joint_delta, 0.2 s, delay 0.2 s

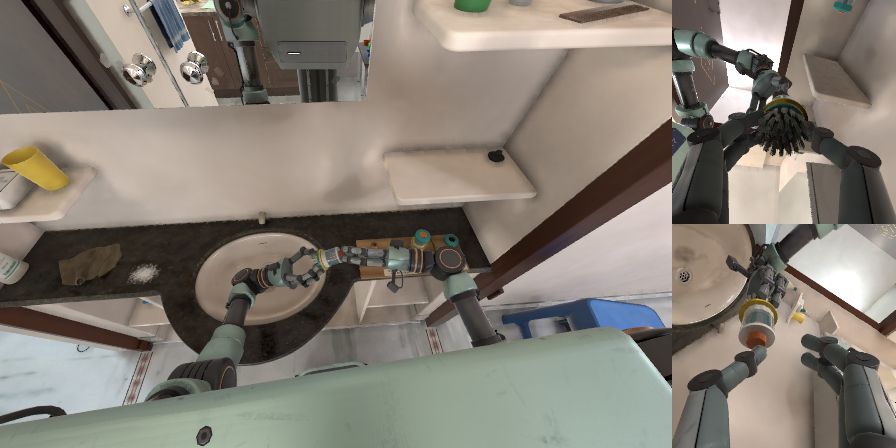R joints -16 16 111 98 -67 -117, 403 -83 1070, 30 95 -9, -50 24 83, 37, tips 0 -28 145, 12 27 146, -12 27 147. L joints 10 -2 53 108 -99 165, 422 1 1010, 0 -92 38, 98 -8 -18, 39, tips 0 28 145, 12 -28 146, -12 -28 146. Torso joints 853. Base. Camera 124 -11 1604, 57 -8 -82, -14 -99 0

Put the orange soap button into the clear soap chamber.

R501484497486494499501t500499501i500500500m500500500 L500500500500500500485t500475491i500519494m500518495 B500500500
